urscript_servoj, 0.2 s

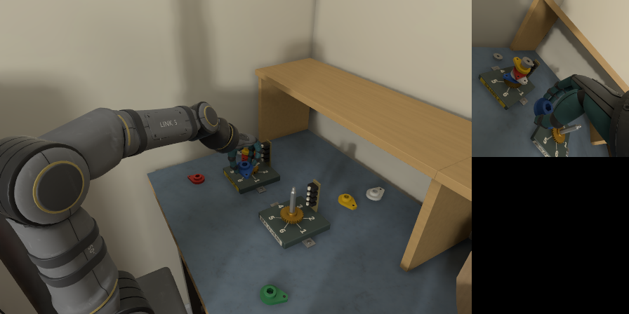R joints -11 -10 26 119 -25 30 46, 415 236 135, 12 9 -99, 98 17 13, 34, tips 13 11 105, 20 56 106, 5 58 106. Torso joints 456. Base. Camera 125 -338 584, 35 76 -55, 89 -44 -4
servoj([-0.1855, -0.1680, 0.4543, 2.0709, -0.4323, 0.5300, 0.8013])
rq_move(148)
set_thumb([0.013, 0.011, 0.105])
set_index([0.020, 0.056, 0.106])
set_middle([0.005, 0.058, 0.106])
set_torso([0.456])
set_base([0.000, 0.000, 0.0000])

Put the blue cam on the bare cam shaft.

servoj([-0.0830, -0.1121, 0.5744, 1.9774, -0.6576, 0.7724, 1.2714])
rq_move(194)
set_thumb([0.013, 0.024, 0.102])
set_index([0.019, 0.050, 0.104])
set_middle([0.005, 0.052, 0.104])
set_base([0.000, 0.000, -0.0002])
